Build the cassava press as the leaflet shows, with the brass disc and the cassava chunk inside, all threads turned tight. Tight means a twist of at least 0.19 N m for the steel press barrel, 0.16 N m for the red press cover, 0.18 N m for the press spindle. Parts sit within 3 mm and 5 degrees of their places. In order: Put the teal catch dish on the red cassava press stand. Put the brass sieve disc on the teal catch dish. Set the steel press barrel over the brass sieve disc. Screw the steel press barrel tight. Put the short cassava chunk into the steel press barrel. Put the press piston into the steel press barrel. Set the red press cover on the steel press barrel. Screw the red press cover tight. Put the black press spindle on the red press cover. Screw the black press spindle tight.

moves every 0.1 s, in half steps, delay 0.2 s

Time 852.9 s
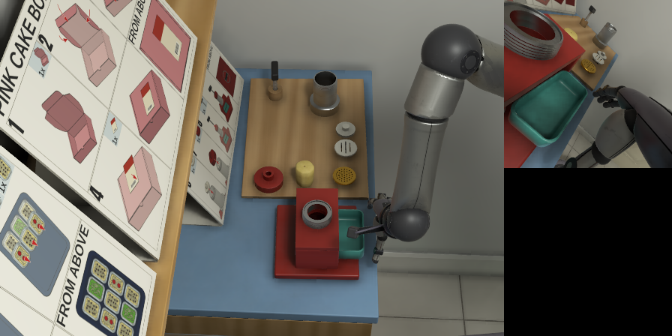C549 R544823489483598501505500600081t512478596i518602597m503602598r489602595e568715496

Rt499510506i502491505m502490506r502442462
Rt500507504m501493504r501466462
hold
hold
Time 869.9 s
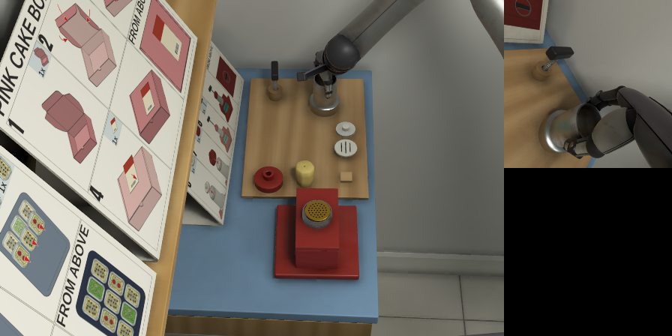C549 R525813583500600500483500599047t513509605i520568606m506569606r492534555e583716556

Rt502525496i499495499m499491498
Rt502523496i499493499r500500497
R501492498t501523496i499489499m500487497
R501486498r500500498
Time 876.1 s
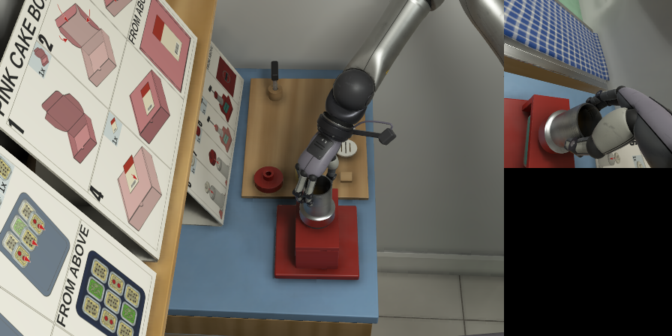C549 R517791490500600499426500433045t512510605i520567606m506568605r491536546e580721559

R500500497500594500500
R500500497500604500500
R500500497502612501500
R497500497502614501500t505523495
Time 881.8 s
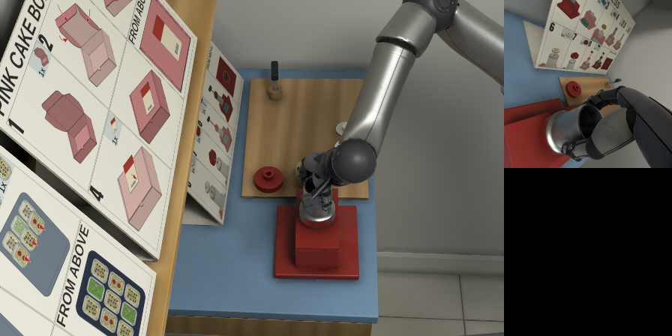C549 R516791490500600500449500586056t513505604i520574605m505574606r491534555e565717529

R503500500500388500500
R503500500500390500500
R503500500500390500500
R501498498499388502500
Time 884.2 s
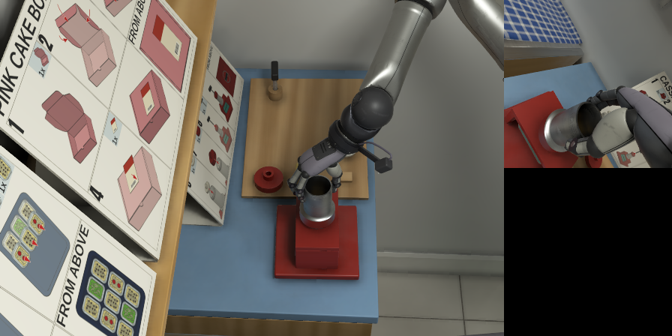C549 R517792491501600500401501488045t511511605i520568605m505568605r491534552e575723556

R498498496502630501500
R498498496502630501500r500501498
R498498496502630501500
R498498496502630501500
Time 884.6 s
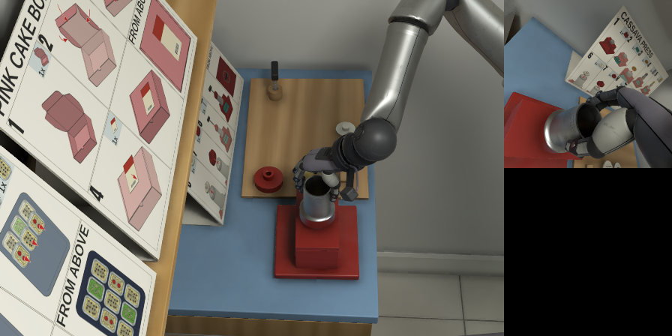C549 R517792491500600499420501559045t511510604i520567606m505567605r491534550e568717538

R498498496501630498500t506524496r500501498
R498498496501630498500
R500500497501630498500
R500500497500630500500e477534455
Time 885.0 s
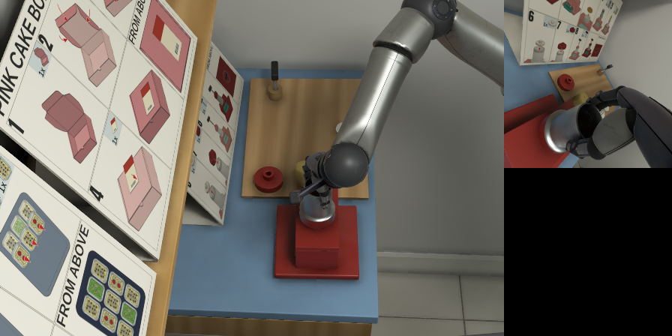C549 R517792490500600500483500599044t510510604i520567606m505567605r491535548e562719523

R498498499500630500500t507523496i499489498
R497498497500630500500
R497498497500630500500
R497498500500630500500
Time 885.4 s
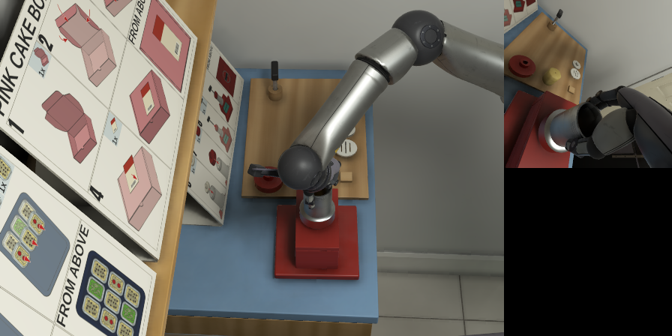C549 R517792490500600500556500583044t511511604i520568606m505568605r491536547e558725515

R497498500500630500500
R499500502498630499500e496526577
R500500500498630499500e502534605
R500500503498630499500e511544628
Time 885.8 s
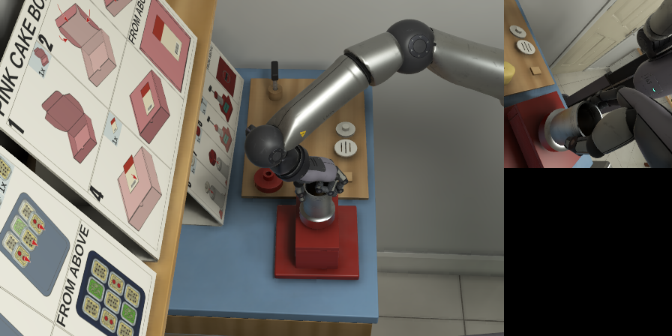C549 R517792490500600501598500521044t513512605i520569605m505568605r491536547e555731518

R502498501498630499500e524546634
R502498501498626499500t502521496i498487499e538538627
R502498501497592500500
R503496500497552500500
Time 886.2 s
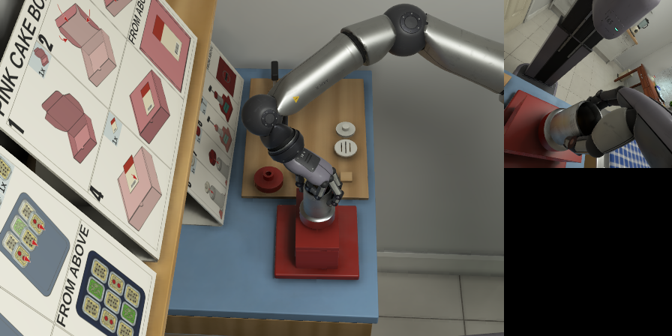C549 R516792490500600501585500448044t514511605i520569605m505568605r491536547e556737537

hold
hold
hold
hold
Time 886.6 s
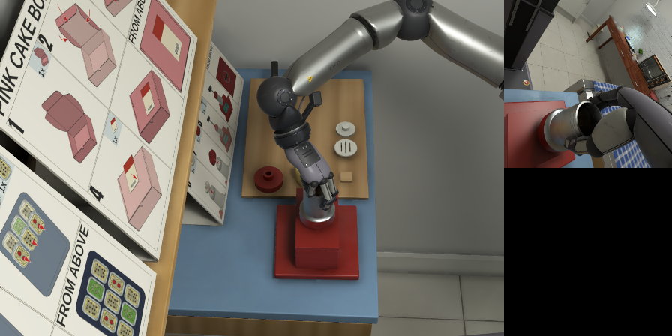C549 R516792490500600500558500419044t514511605i520569606m505568605r491536547e561739548

hold
Rt501521496i499487498
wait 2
R504496498500496500500t500512498i499493499m500494499
R503496500500490500500t500501500i500499500m500499500
R503496500500470500500t500499500i500502500m500501500
R501496498500446500500t500498500i500503500m500503500
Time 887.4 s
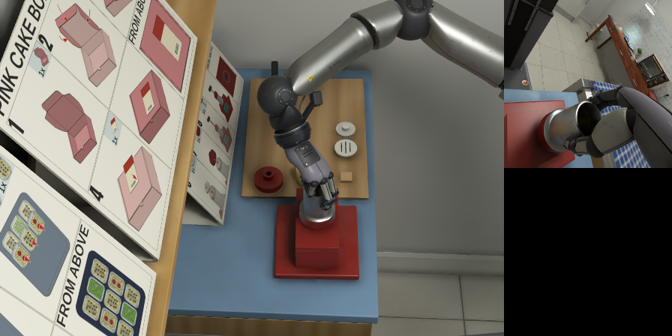C549 R516792490500600500558500419045t513511605i520569605m504568605r491536547e561739548

R501498498502416501500t500497500i500504500m500504500
R503500497502392501500t500494500i500504500m500504500r500499502
R503500497500376500500t500496500m501503500r500499504
R504498495501370498500t499498500i500499500m501501500r500498506
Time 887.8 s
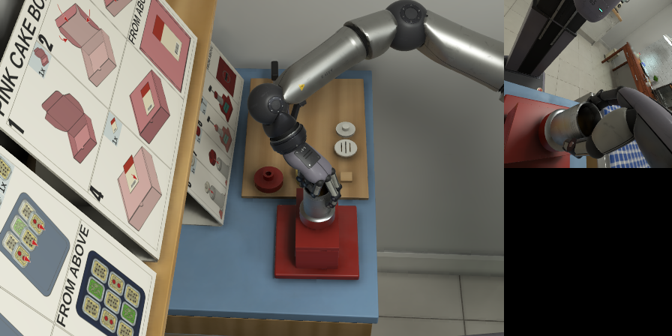C549 R516792491500600500577500437050t514509605i520572605m504571606r491536547e557740542

R503498497501368498500r500498505
R503498497502370501500i500499500r500499505e494476435
R503498497502370501500e507450444
R503498497502370501500e522424448
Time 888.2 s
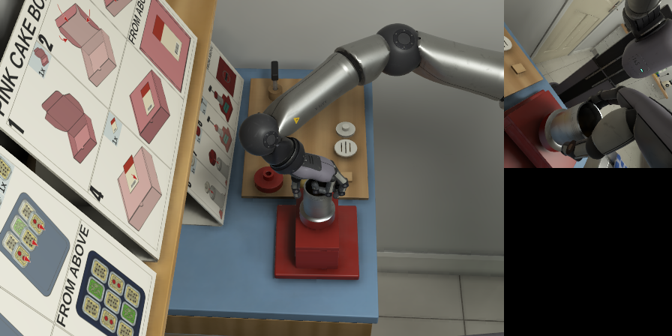C549 R516792490500600500600500506056t513505605i520573605m505574606r491534552e553741528

R504498498500368500500e534410453
R503496500501368498500
R503496503501370498500
R502498501500370500500
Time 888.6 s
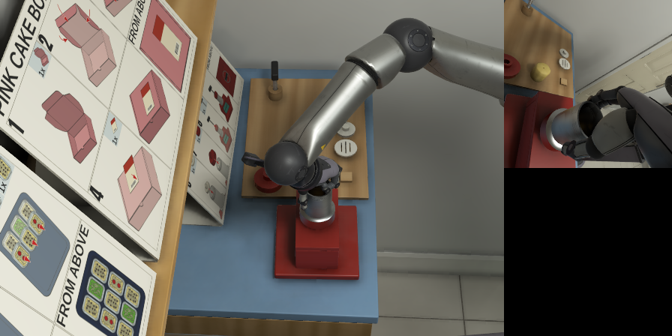C549 R516792490500600500560501580056t513505605i520573605m505574606r491533555e555731519

R502498501500370500500e533454545
R501498498500370500500
R503498497500370500500
R503498497500370500500
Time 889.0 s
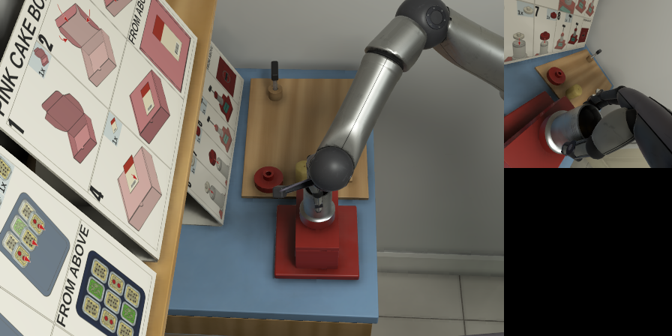C549 R516792491500600500486500599056t513505605i520573605m505574606r491533555e561721522

R504498498500370500500
R503498500500370500500
R504498498500370500500
R501498498500370500500
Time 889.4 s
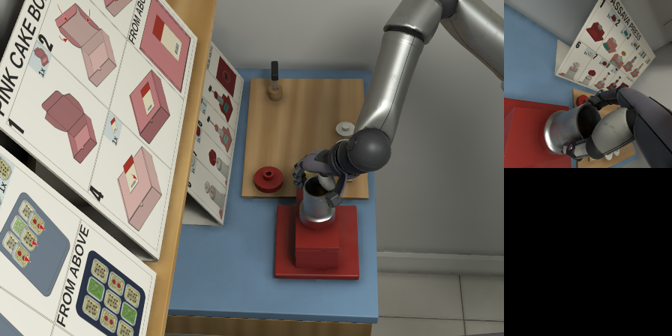C549 R516792490500600500421500561056t513505605i520573605m505574606r491533555e567717535

R501500498500370500500
R501498498500370500500e536562597
R501498498497378500500
R498498499497386500500
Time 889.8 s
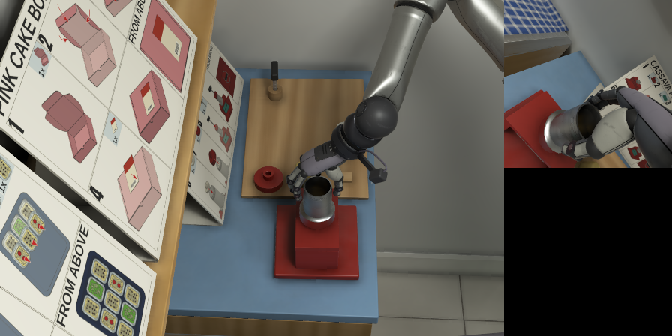C549 R517792490500600501401501488056t513505605i520573605m505574606r491533555e574721553

R498498499499412502500
R498498499499446502500
hold
hold
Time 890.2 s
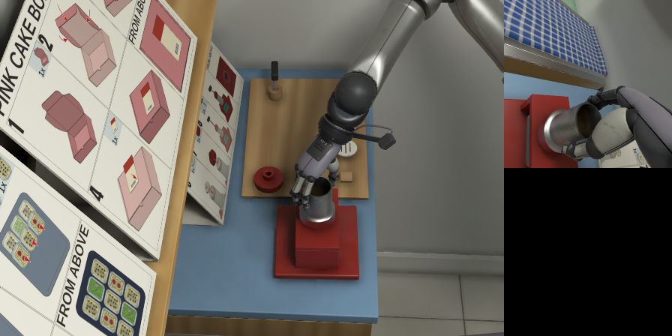C549 R517792490501600500423500436056t513505605i520573605m505574606r491533555e578731564

hold
hold
R501500498500502500500t500508500i500492500m500491500
R501500498500506500500t500511500i500489500m500488500
R501498498502512501500t500511500i500489500m500489500
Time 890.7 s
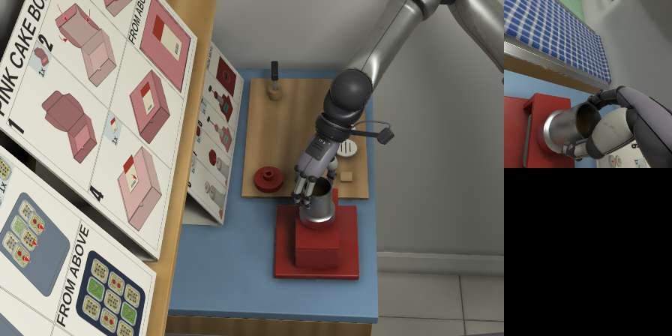C549 R517792490500600499430500428056t513505605i520573605m505573606r491533555e578733565

R500498497502520501500t500500499i500500499m500499500
R501498498500538500500t501509499i499497499m500496498r500500499
R501500498500560500500t502518498i499493499m500492497r500500498
R503500497501586498500t503523497i499490499m500490497e491456464
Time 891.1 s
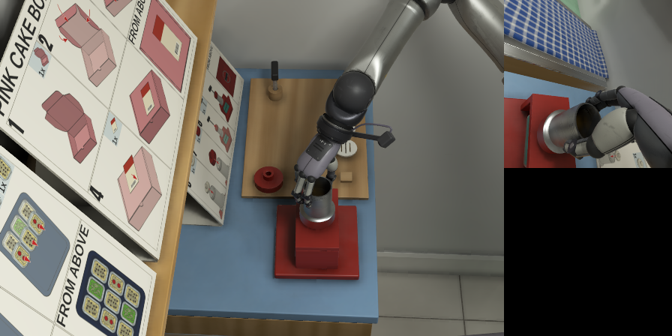C549 R516792490500600500425500434047t512508605i520568605m505567606r491533555e578732564

R503498497501606498500r500500497
R501498496500620500500t503523496i499488498m499488497
R501498496500626503500r500500498
R501498496500630503500r500500498
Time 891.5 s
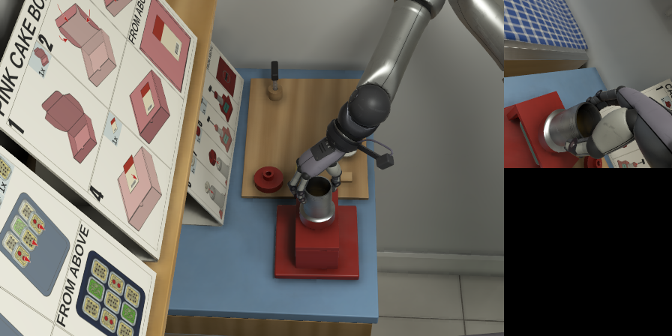C549 R517792491501600500402501479045t512510605i520567605m506567605r491534552e576725559

R500498497502630501500e454474392
R500498497502630501500t504523496r500501498
R500498497502630501500
R501498496500630500500
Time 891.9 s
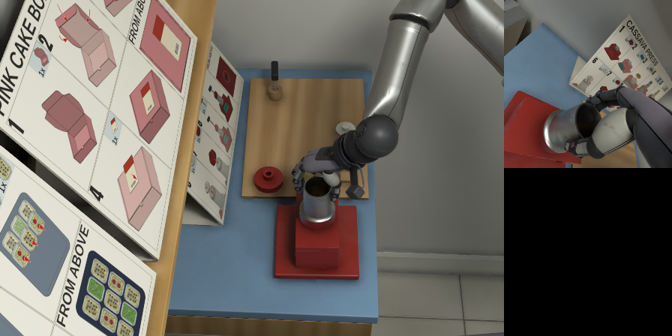C549 R517792491500600499414500552045t511509605i520567605m505566605r491534550e570718543

R501498496500630500500r500501498
R499498494501630498500
R498498496501630498500
R500500497501630498500e475534443
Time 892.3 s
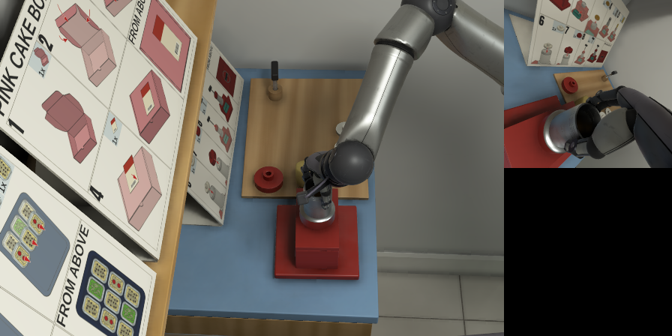C549 R517792491499600500474500597045t511509605i520566605m505566605r491535548e563719527

R500498497500630500500
R498498496500630500500
R498498496498630499500t506524496i498489499r500501499
R498498496498630499500
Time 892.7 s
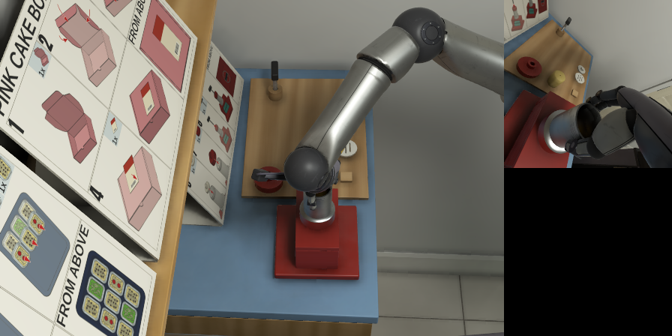C549 R517792490500600501548500588044t511510604i520567605m505567605r491535547e558724517

R498498499498630499500
R498500499500630500500
R498500499498630499500e498524571
R500500500498630499500t503522496i499486498e503532601
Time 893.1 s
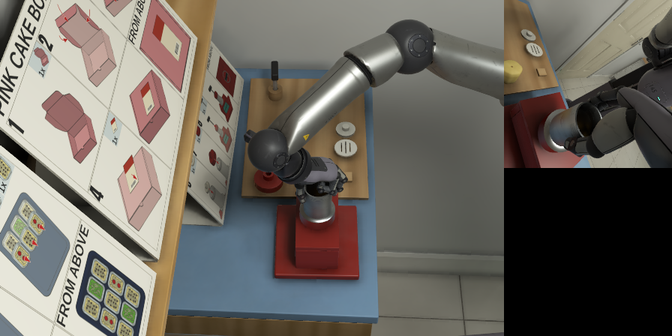C549 R517792490500600501592500539045t513511605i519568605m504567605r491536547e555731517

R500500500497630500500e512542624
R500500500497630500500e524548634
R500498500497626500500e538538627
R500498500496594499500t501522496i499487498m501488497
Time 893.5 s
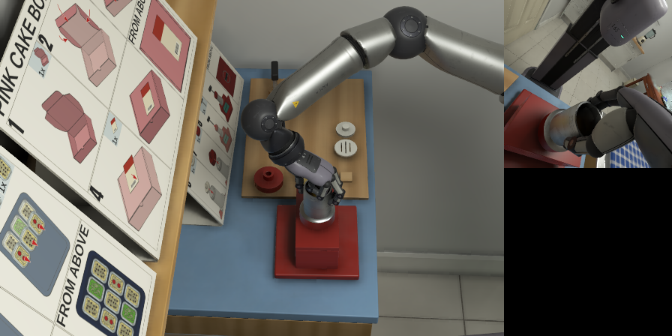C549 R517792490500600501590501457044t514510605i519568605m504567605r491536547e555735532

hold
hold
hold
R501498498500502500500
